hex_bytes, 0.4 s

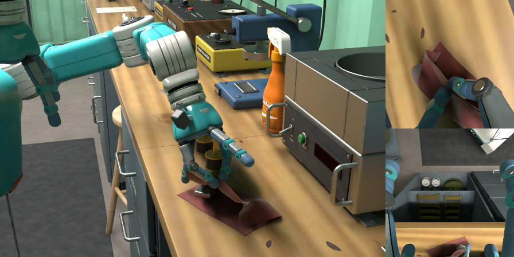R -253 258 697, 0 100 0, 52 0 85, 126, tips 0 -73 123, 72 0 123, 0 72 123, -72 0 123. L 35 399 744, 34 85 -40, -81 5 -58, 0, tips 0 7 123, 98 0 106, 0 -6 121, -100 0 105. Camera 1345, 0 38 92, 100 1 0

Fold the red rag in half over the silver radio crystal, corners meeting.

80080080080080080000080080080080080080080080080080080080082C8108588A380F960FFF800800800800800800800800800800800800
